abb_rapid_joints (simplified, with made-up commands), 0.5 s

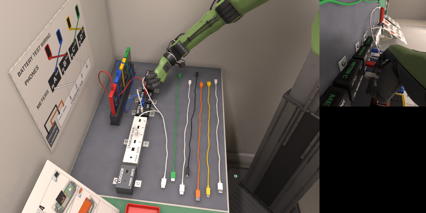R joints -27 45 42 54 -23, 257 -580 56, 69 -50 -53, 62 78 7, 1, tips 18 35 106, 20 57 108, 6 45 62, -10 43 55. Torso joints 894. Base. Camera 745 136 824, -43 -54 -73, -78 62 0
MoveAbsJ [-26.8,44.7,42.2,54.0,-23.5], v10, fine, tool0;
g_MoveTo 1.5;
Set_thumb [18.3,34.7,105.7];
Set_index [19.6,57.1,107.9];
Set_middle [6.4,45.3,62.4];
Set_ring [-10.0,42.8,55.4];
Set_torso [894.0];
Set_base [0.0,0.0,0.0];

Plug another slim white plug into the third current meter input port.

MoveAbsJ [-26.2,44.2,41.0,54.5,-22.9], v10, fine, tool0;
g_MoveTo 0.0;
Set_thumb [19.6,41.8,102.6];
Set_index [20.4,49.2,103.7];
Set_middle [6.5,44.5,62.9];
Set_ring [-10.0,42.0,55.9];
